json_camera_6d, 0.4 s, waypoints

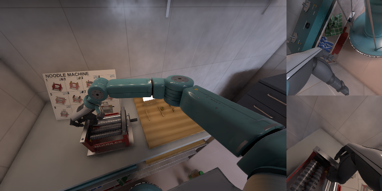R -263 143 453, -3 75 66, -99 9 -14, 14, tips 17 27 106, 18 68 107, 7 44 64. L -308 700 351, -14 95 29, 6 30 -95, 96, tips 15 12 123, 21 -106 124, 4 -106 125. Base. Head -17 43. Camera 1359, 0 -73 -69
{"right": {"position": [-0.263, 0.143, 0.453], "rotation": [0.167, 0.654, -0.738, -0.986, 0.091, -0.142], "gripper": 0.014, "thumb": [0.017, 0.027, 0.106], "index": [0.018, 0.068, 0.107], "middle": [0.007, 0.044, 0.064]}, "left": {"position": [-0.308, 0.700, 0.351], "rotation": [0.988, 0.118, 0.104, 0.063, 0.303, -0.951], "gripper": 0.096, "thumb": [0.015, 0.012, 0.123], "index": [0.021, -0.106, 0.124], "middle": [0.004, -0.106, 0.125]}, "base": [0.000, 0.000, 0.000], "head": [-0.302, 0.759]}

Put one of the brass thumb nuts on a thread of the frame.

{"right": {"position": [-0.263, 0.125, 0.438], "rotation": [0.167, 0.654, -0.738, -0.986, 0.091, -0.143], "gripper": 0.014, "thumb": [0.017, 0.026, 0.106], "index": [0.018, 0.069, 0.107], "middle": [0.007, 0.043, 0.073]}, "left": {"position": [-0.307, 0.700, 0.352], "rotation": [0.988, 0.116, 0.098, 0.057, 0.315, -0.947], "gripper": 0.096, "thumb": [0.015, 0.012, 0.123], "index": [0.021, -0.106, 0.124], "middle": [0.004, -0.106, 0.125]}, "base": [0.000, 0.000, 0.000], "head": [-0.302, 0.759]}
